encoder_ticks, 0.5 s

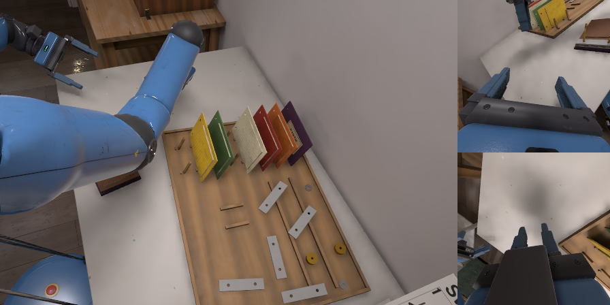R joints -14 32 63 18 -84 13, 629 -7 95, 10 34 -94, 3 -94 -34, 32. L joints 27 25 48 66 -93 39, 570 233 80, 26 -89 -37, -87 -5 -49, 94. Torso joints 761. Base. Camera 70 -415 758, 55 19 -81, 46 -88 11
1888,2407,2767,2252,1090,2196,32,2350,2332,2599,2803,991,2486,94,761,0,0,2048

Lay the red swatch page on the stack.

1888,2408,2765,2252,1091,2196,32,2350,2333,2595,2803,992,2485,94,761,-1,-1,2048
